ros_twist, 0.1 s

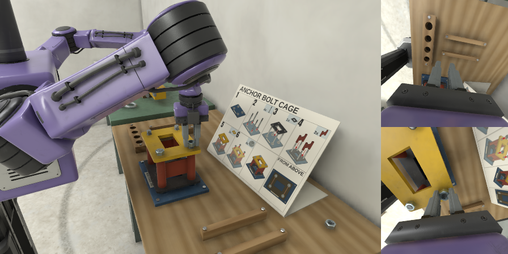R 453 -79 169, 0 0 -100, 95 -30 0, 23. L 459 306 212, 0 0 -100, 100 -9 0, 20. Base. Camera 145 -677 538, 41 80 -43, 89 -46 -1

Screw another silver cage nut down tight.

right_twist: {linear: {x: -0.001, y: -0.001, z: -0.004}, angular: {x: 0.00, y: 0.00, z: -2.24}}
right_gripper: {position: 0.000}
left_twist: {linear: {x: 0.000, y: 0.000, z: 0.000}, angular: {x: 0.00, y: 0.00, z: 0.00}}
left_gripper: {position: 0.020}
cmd_vel: {linear: {x: 0.000, y: 0.000}, angular: {z: 0.00}}
